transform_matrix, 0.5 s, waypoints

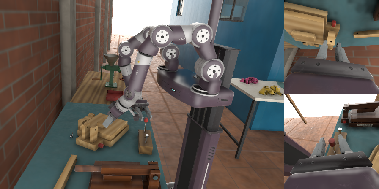R 234 -39 145, -7 94 -34, 100 8 0, 44. L 466 24 165, 39 -37 -84, 70 72 0, 29. Base. Camera 687 936 683, -37 -86 -35, -93 35 10
right matrix: -0.025 0.997 -0.073 0.234 0.335 0.077 0.939 -0.039 0.942 -0.001 -0.336 0.145; gripper: 0.044
left matrix: -0.604 0.695 0.389 0.466 0.588 0.719 -0.371 0.024 -0.538 0.004 -0.843 0.165; gripper: 0.029
base: 0.000 0.000 0.000

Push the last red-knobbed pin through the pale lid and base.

right matrix: -0.025 0.997 -0.070 0.233 0.335 0.075 0.939 -0.038 0.942 0.000 -0.336 0.144; gripper: 0.004
left matrix: -0.604 0.695 0.389 0.466 0.588 0.719 -0.372 0.024 -0.538 0.004 -0.843 0.165
